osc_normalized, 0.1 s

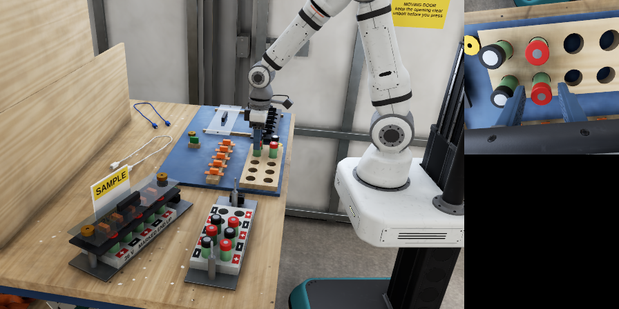R 420 -137 73, 0 0 -100, 20 98 0, 42. Camera 550 1066 667, -4 -88 -47, -100 3 2

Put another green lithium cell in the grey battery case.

[0.000, 0.000, -0.003, 0.000, 0.000, 0.000, 0.24]
